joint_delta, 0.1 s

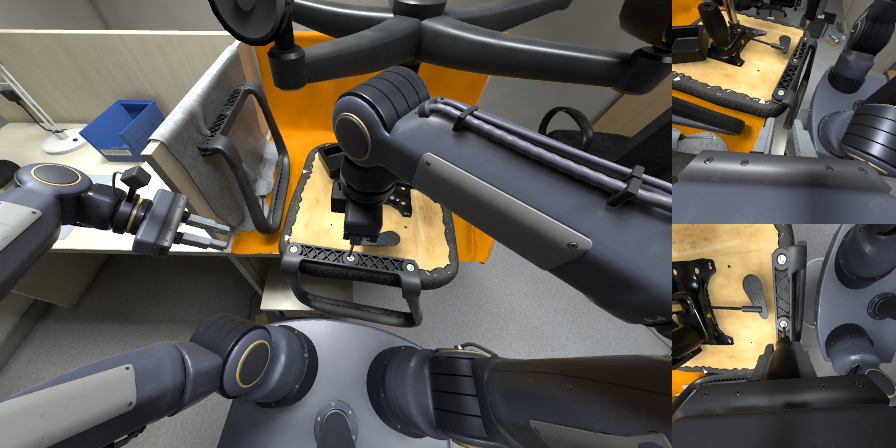R joints -93 12 -41 96 -8 86 140, 269 9 237, 11 3 -99, -99 -5 -11, 27. L joints -10 -26 -37 115 15 87 78, 244 276 190, 20 -74 -65, -97 -26 0, 26. Torso joints 317. Base. Head 9 54. Camera 42 12 571, 57 9 -81, 15 -99 0

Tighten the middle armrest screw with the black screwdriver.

R502502501507501492500473 B500500500 E500500
